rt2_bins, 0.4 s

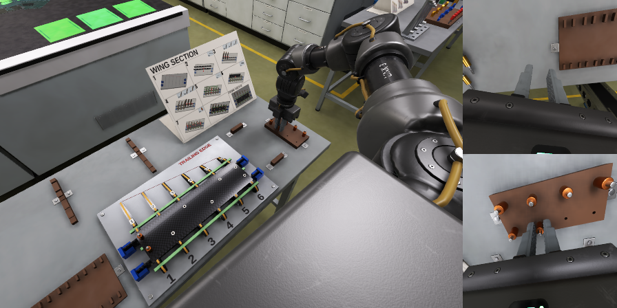R 482 -602 874, 0 0 -100, -100 -6 0, 14. L 371 448 973, 0 0 -100, -29 -96 0, 26. Base. Camera 108 -47 1519, 48 -39 -79, -63 -78 0

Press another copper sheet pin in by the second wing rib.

0 128 128 141 128 128 128 254 128 128 128 128 128 128 195 128 128 128
